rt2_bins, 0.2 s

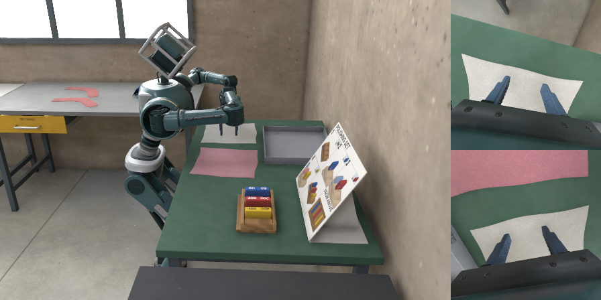R 323 81 48, 1 -2 -100, -100 -1 -1, 64. L 320 317 44, -1 0 -100, 100 1 -1, 64. Base. Camera 415 -1799 830, -5 90 -42, 100 6 -1

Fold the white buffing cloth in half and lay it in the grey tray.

0 128 128 115 128 128 128 106 127 126 115 128 128 128 107 128 128 128
